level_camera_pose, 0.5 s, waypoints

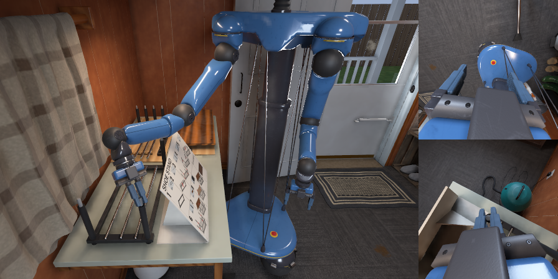R -227 560 565, 39 79 -47, -77 0 -63, 13. L 419 836 822, 0 100 0, -94 0 34, 94. Base. Camera 1549, 0 50 86, 100 1 0
R443640391539579453423500437013 L605709456500600500406500534094 B500500500

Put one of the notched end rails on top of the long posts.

R441634394538579452421500439028
